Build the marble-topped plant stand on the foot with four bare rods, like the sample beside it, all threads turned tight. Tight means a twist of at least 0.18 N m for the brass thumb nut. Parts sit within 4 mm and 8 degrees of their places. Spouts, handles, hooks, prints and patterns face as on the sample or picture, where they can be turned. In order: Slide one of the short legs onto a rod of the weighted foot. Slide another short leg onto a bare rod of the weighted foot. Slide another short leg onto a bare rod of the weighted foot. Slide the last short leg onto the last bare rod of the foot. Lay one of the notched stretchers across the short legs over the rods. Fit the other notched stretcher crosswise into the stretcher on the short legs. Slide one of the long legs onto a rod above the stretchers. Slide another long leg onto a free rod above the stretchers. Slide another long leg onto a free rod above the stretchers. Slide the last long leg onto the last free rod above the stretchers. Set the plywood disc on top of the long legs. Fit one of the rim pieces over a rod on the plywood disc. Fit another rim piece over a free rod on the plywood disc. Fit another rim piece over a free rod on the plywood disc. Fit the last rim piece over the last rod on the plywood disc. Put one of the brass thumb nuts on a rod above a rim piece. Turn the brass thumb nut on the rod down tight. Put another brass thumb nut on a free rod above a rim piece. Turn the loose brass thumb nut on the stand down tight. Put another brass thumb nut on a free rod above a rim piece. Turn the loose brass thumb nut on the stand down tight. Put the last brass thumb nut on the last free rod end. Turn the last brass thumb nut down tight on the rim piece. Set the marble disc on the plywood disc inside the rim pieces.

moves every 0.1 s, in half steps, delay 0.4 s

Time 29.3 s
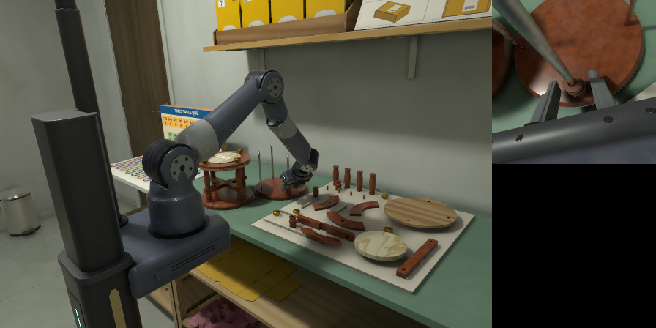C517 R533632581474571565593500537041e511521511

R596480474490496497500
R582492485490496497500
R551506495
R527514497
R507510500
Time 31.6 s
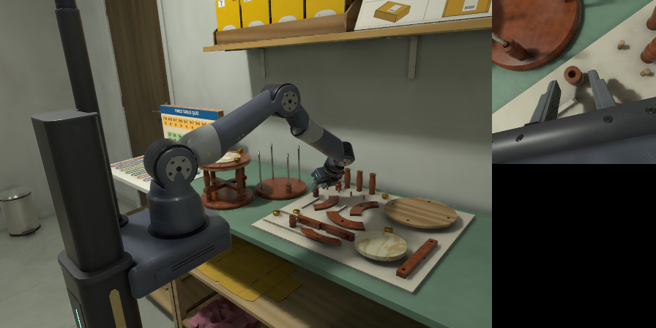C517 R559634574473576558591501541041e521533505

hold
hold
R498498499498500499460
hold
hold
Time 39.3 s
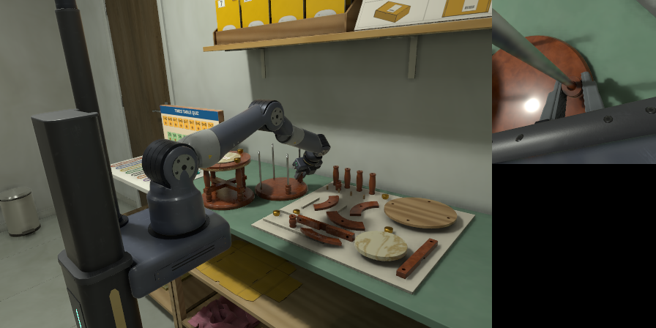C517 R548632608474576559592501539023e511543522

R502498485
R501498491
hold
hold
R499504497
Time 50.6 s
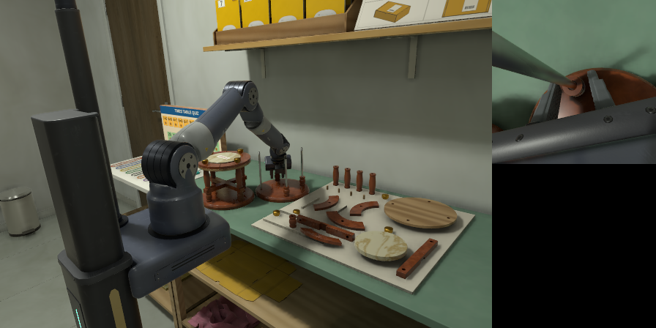C517 R524632621498581559600500502039e492527532

R506386434500472500500
R506402406500460500494
R508426382499452502500
R509446369499446502500
R509466360500442500500
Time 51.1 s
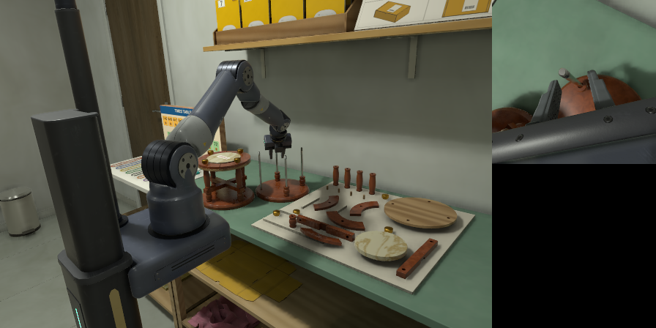C517 R525604616494581559600500509039e489507521

R510482355500440500500
R511498354499440502500
R511510354499440502500
R511522354499440502500
R513534355499440502500
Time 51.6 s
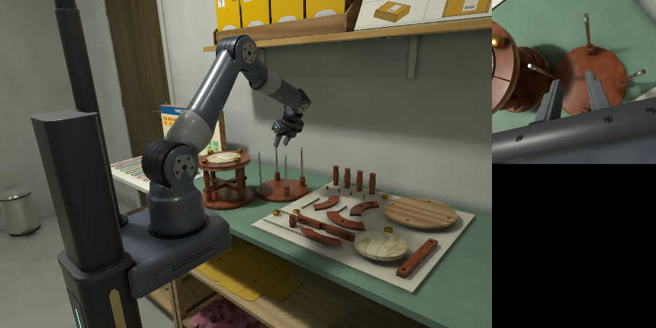C517 R527588583469581550584500554033e494496503

R512550359500442500500
R512562364500446500500
R512578375499450502500
R512592391499456502500
R508604414500466500500
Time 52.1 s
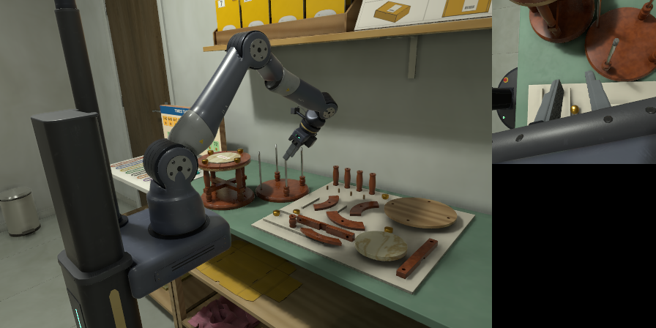C517 R531593546447580526545500589033e504497493

R506606439498474499500
R503582467498486499500
R501554487
R499526495501498498500
hold
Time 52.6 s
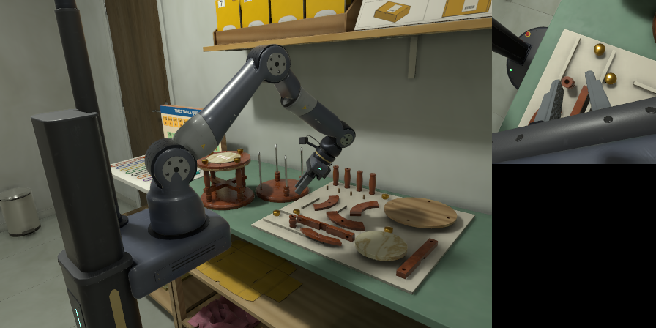C517 R534619516440580503505500600033e516510491

hold
hold
R488512500
R478528501
R471534502
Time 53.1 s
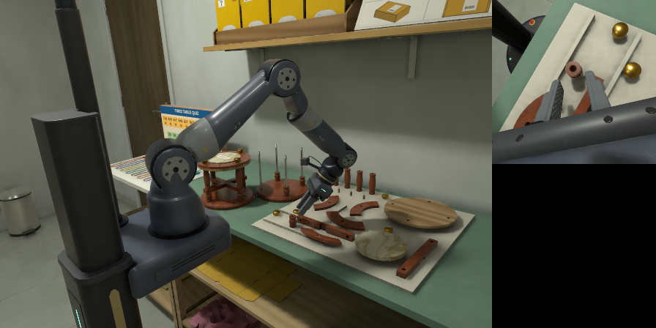C517 R534626514440580502503500600033e519515491

R472534500
R475530499
R482522499
R489512498
hold
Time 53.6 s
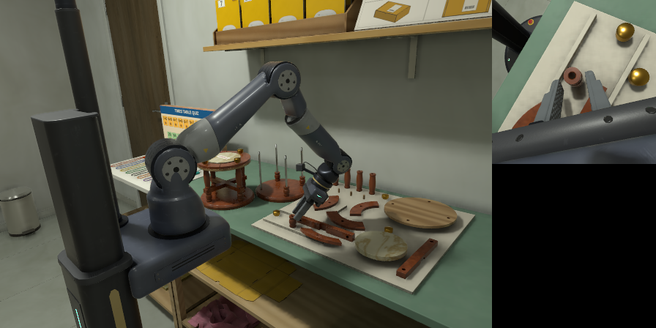C517 R529633515440580502503500600033e520517493

hold
R500498500500500500467
hold
hold
hold
hold
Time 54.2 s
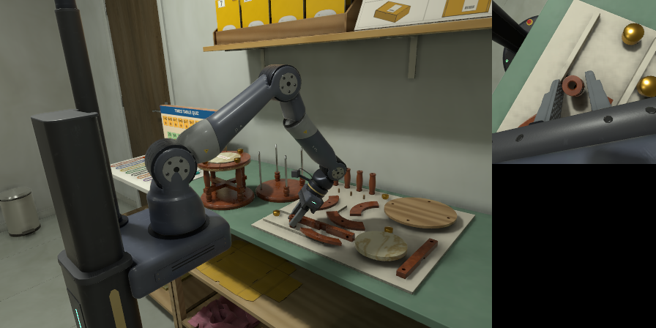C517 R526636515440580502503500600033e520518494

hold
hold
hold
R498484499
R496464502
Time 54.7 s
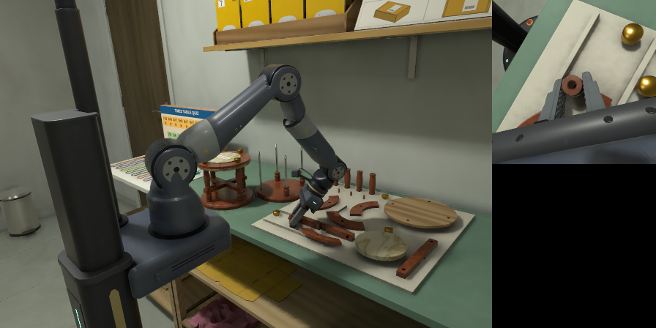C517 R526636515440580502503500600024e520518494

R492438521
R487418543
R479414569
R472418588500498500500
R469422602
R467428608500498500500
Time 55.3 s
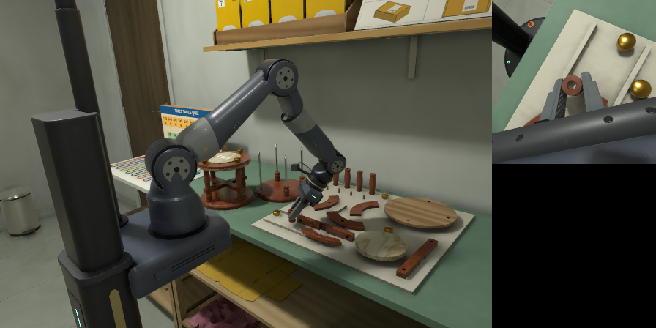C517 R525627518440580502503500600024e514510495

R466436610
R466442610502498501500
R467444613
R465448616
R464452618500498500500
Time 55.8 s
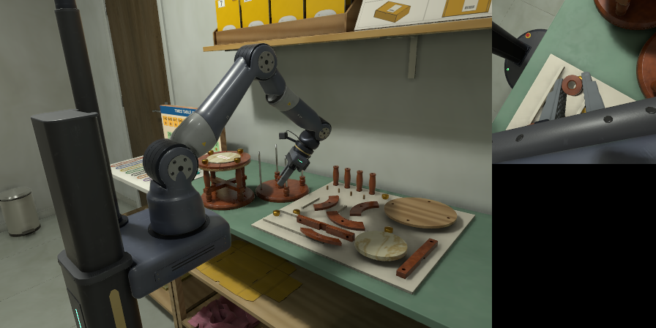C517 R518606544441581500501501600024e502503505

R465456616
R467468608502498501500
R470478596
R479494564
R489504535
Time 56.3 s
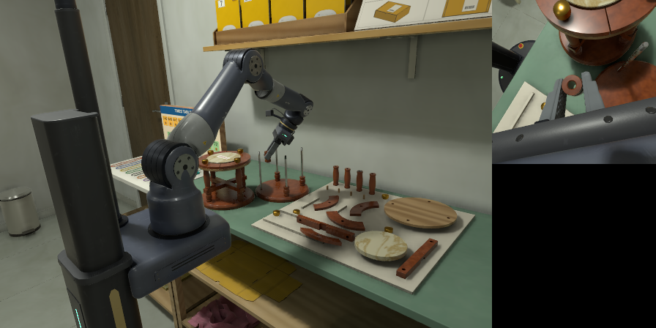C517 R509592576441581498499501600024e494510519

R497506512
R499502502500500500500
hold
hold
hold
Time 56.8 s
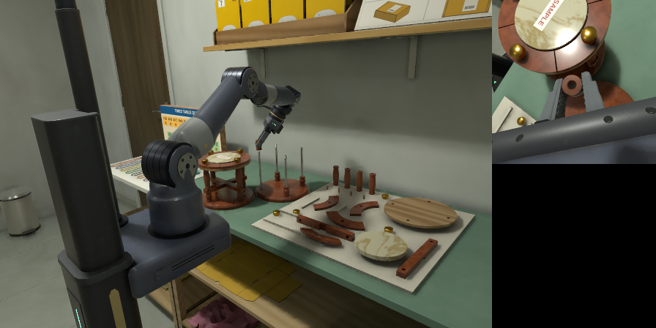C517 R503590595440580498498501600024e493520528

hold
R502498497
hold
R502498497
hold
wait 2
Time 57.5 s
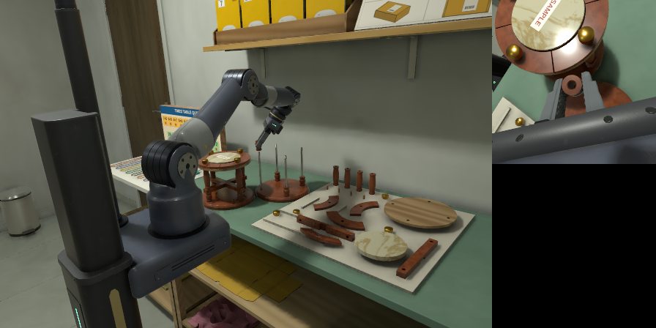C517 R504590595440580498498501600024e493521528

R499500497
R499504495501500503500
R499506495
R499508497
R499510497
R499510497
R499508497
R499510497
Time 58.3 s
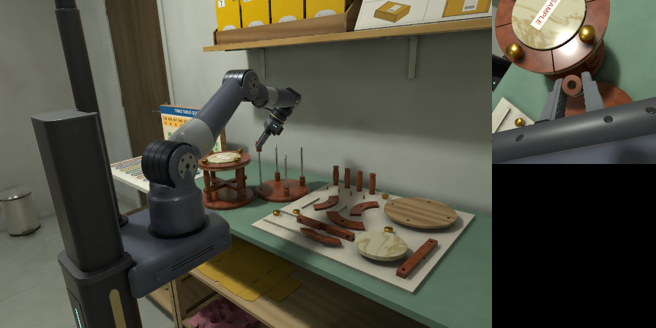C517 R504591594439580498498501600024e493521528

R499510497
R501510498
R501508498
R499506497
hold
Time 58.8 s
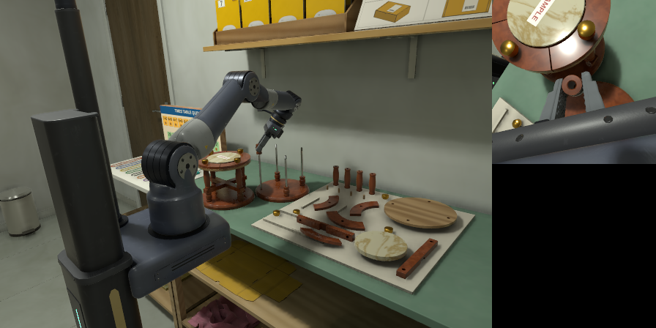C517 R503594594439580498498501600024e494523528

hold
hold
R501514498
R501536498
R499562497
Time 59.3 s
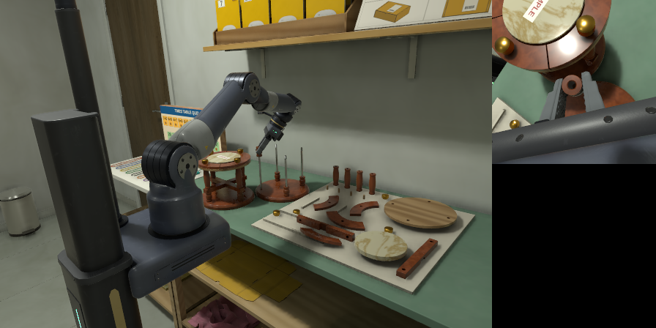C517 R503596594439580498498501600024e494523529

R500580496
R500590496
R501592498
R501586498
R499580497
R499560497
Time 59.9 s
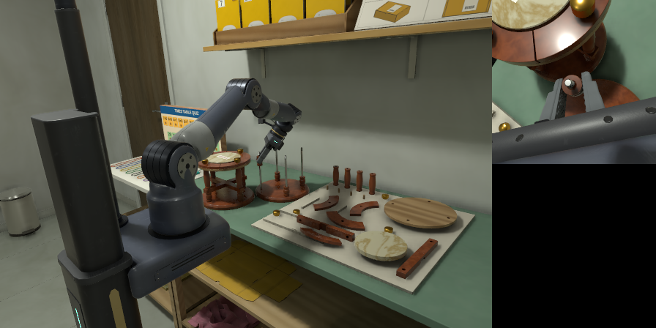C517 R503614594439579498498501600024e496532531

R499540497
R501520498
R501506498500500500516
R499500497
hold
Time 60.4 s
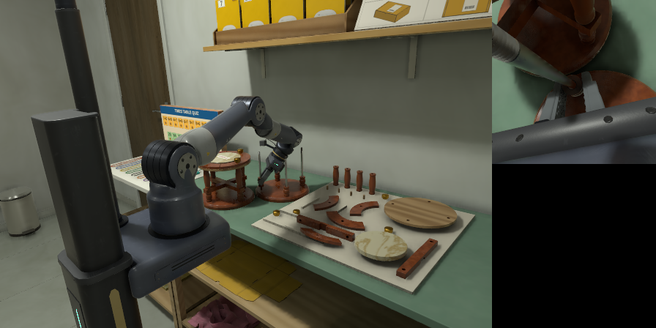C517 R503632594439579498498501600024e497545534

hold
hold
hold
R501476498
R501452498
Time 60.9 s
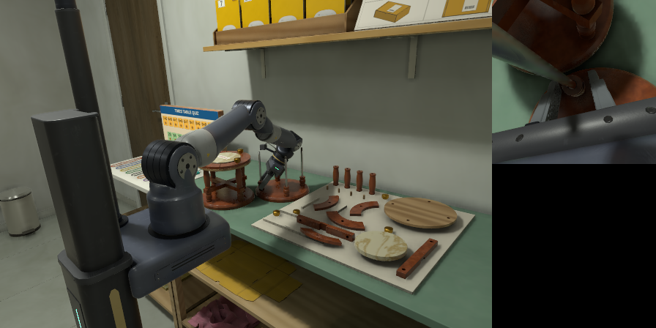C517 R503634594439579498498501600040e498546534

R499430497
R499416497
R499402497
R499396497
R501386494500500500500
R504382489498502499500
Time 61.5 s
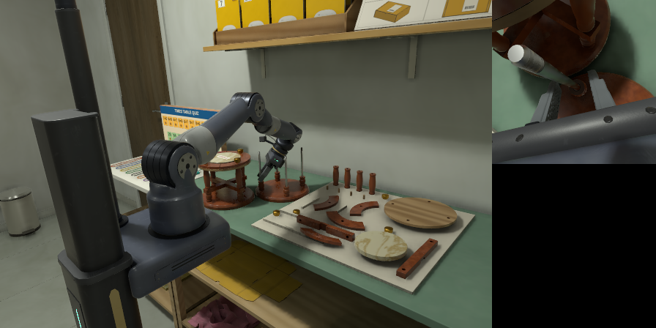C517 R504620594439579498498501600040e496536532

R513384473498506496500
R524396454498510492500
R538420430495516488500
R549448411493520484484
R559480393492524482500
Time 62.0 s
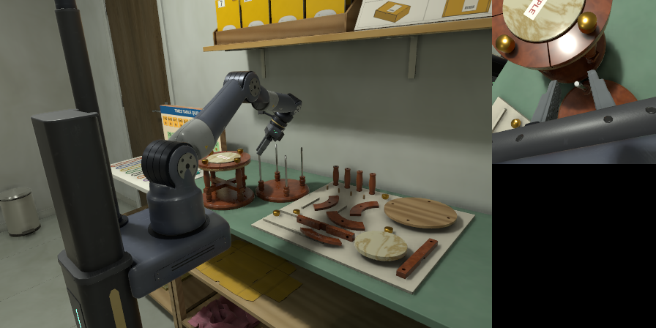C517 R505590592441581499500502600040e493518526

R563504386491526479500
R565524383490526478500
R564536385490526478500
R562546388491526479500
R560554392491526479500
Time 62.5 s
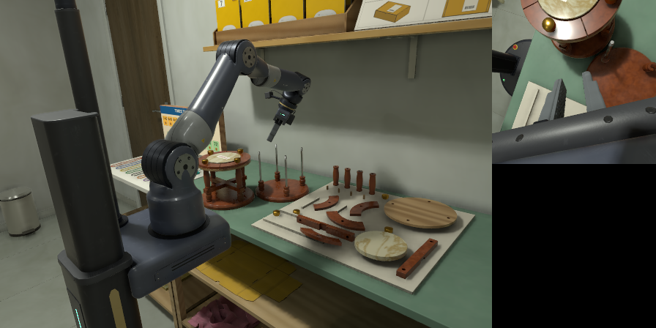C517 R519579568454589505521506598024e492497507

R559560393490524481500
R558564395490524481500
R558568395491524479500
R555570398493522480500
R554574399492522482500
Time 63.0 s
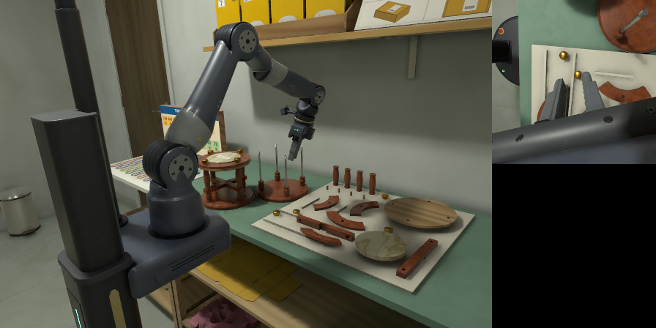C517 R537594535475597506547507588024e494490493

R553578404492522482500
R548578412492520482500
R541574425493518484500
R529556450494512490500
R516538472497506494500
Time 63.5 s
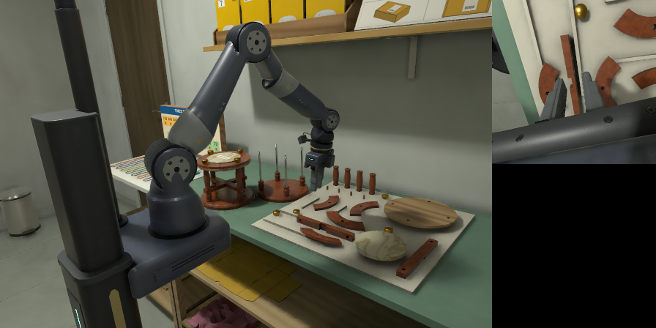C517 R552615509493600503565503576024e503493485

R506518490
hold
R498500499500500500500
hold
hold
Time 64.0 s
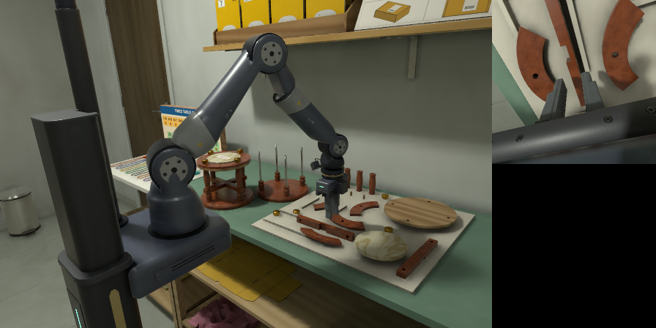C517 R557626499499600500571501570024e510499482

R500498500
R500506500
R497522501
R497534501
R497538501
R500536500
R498530499
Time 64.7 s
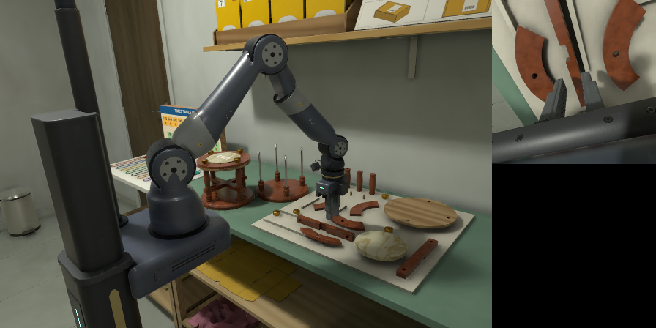C517 R558627499499600500571501570024e512500483

R498520499
hold
hold
R499498497500500500476
hold
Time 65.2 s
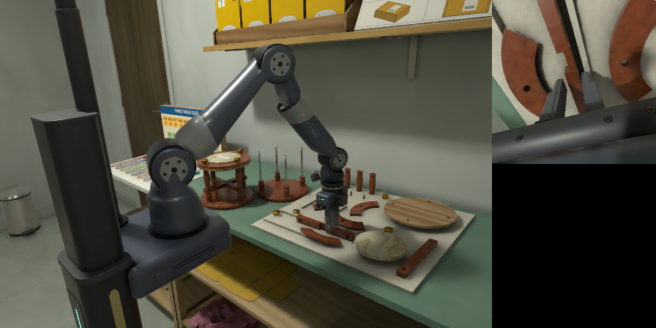C517 R557637499499600500571501570024e516506484

R498500499
hold
hold
hold
R500484500
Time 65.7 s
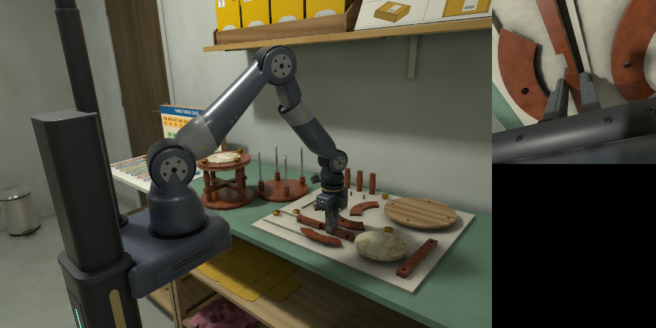C517 R557637499499600500571501570015e516506484

R497468501500502500500
R483454509500510504500
R464448518500520512500
R437454533501538522500
R413468547502552529500
R398484556502560533500
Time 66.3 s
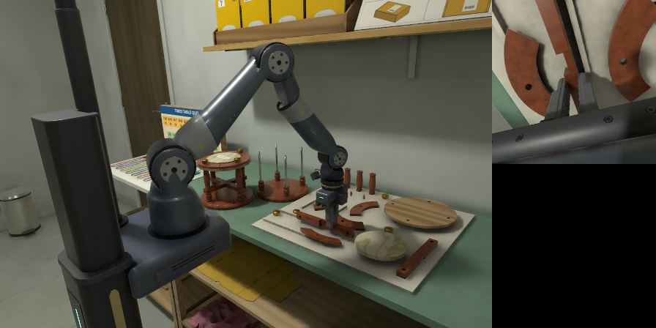C517 R556631500498600499573502568015e513502484

R392494562501564538500
R391502564501564538500
R394508563501564538500
R397512563502564536500
R396516564502566536500
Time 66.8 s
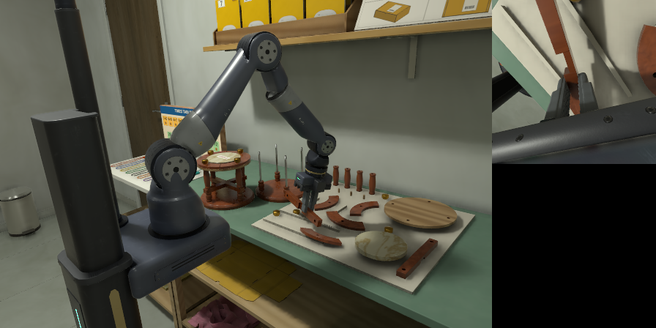C517 R534624513474596507593524528015e506497488

R397522565502566536500
R400528565502564536500
R411532557502558533500
R424534548500550528500
R450532531501534519500
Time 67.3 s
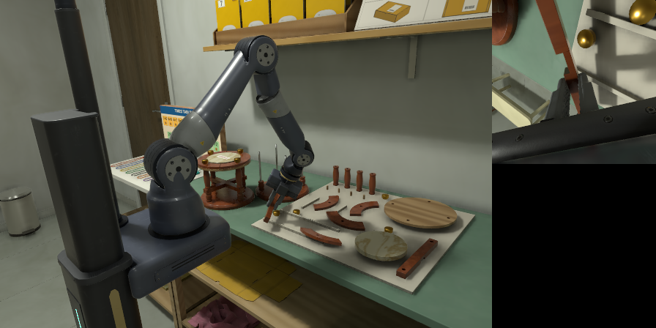C517 R505628530454584530580554473015e505500496

R472526516501518510500
R488516505501508505500
hold
hold
hold
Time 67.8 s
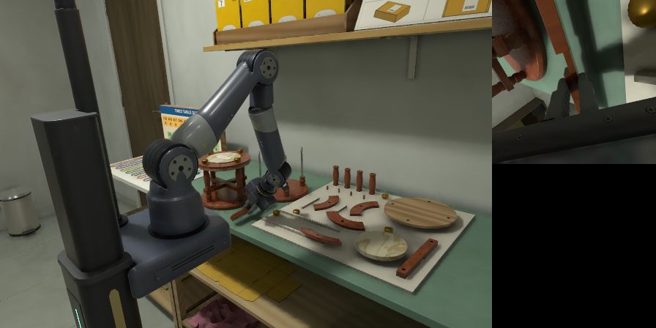C517 R488636542452573548551568447015e507509505

hold
hold
R500498500
R499498502
hold
R498500499
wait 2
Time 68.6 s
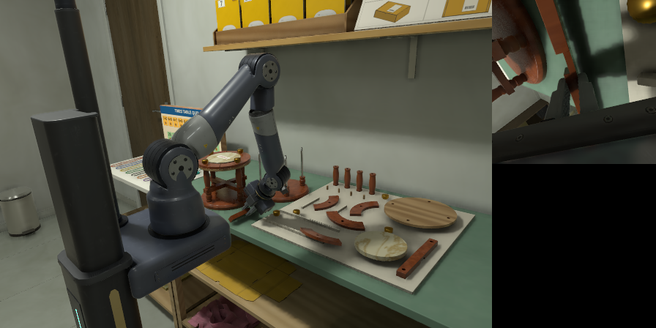C517 R488637542452573548550568447015e507510506

R499500497
R499506497
R499510497503500499500
R501508498
hold
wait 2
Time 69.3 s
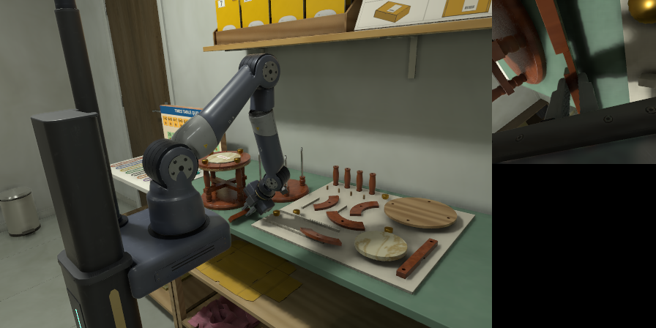C517 R488638542452573549550569447015e508512506

R498500499500500500510
R498500499500500500504
hold
R501498498
R502498497
R504496493
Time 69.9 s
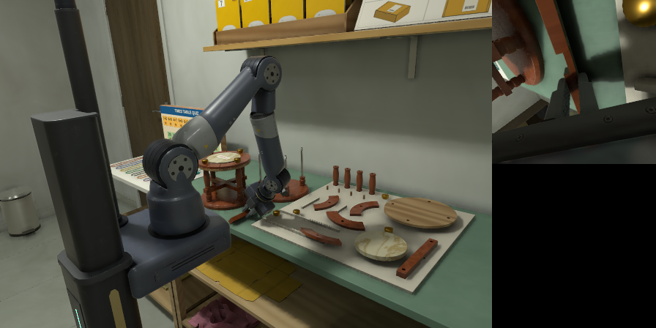C517 R488639542452572549550569448019e509512506

R508496491
R510494487
R511494485
R511494485
R511496488
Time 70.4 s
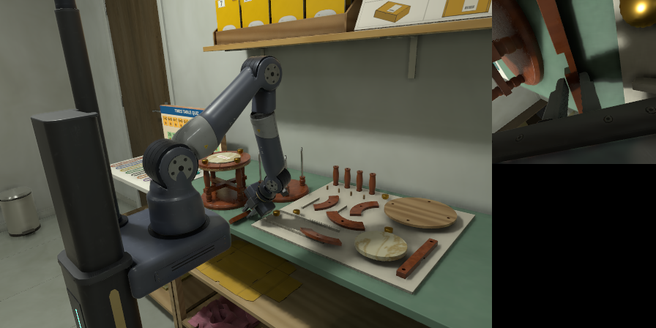C517 R489638541452572549550569448019e509512505

R510496490
R507498492
hold
hold
hold
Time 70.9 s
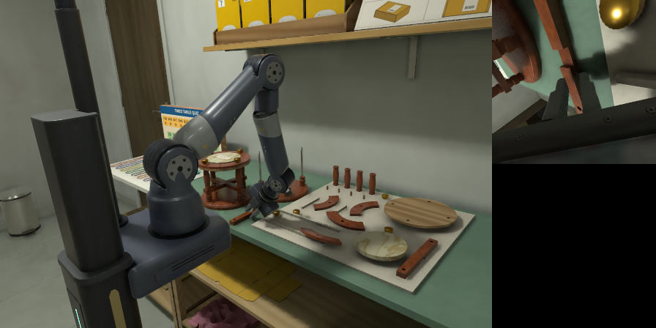C517 R492637538452572549550569448019e511511502

R498484499
R498468499498500496500
R495462501485498487500
R488466505471498474521
R486476508464500466500
R489486507464500463500
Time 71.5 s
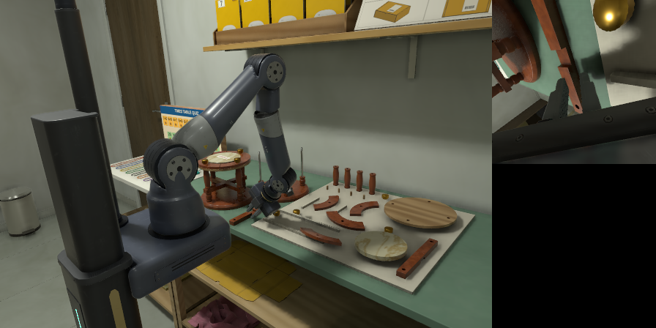C517 R493635538452573549550569448019e509508501

R492494507466500467500
R492498507469500470500
R492500507472500472500
R494502506476502474500
R496506502478502478500
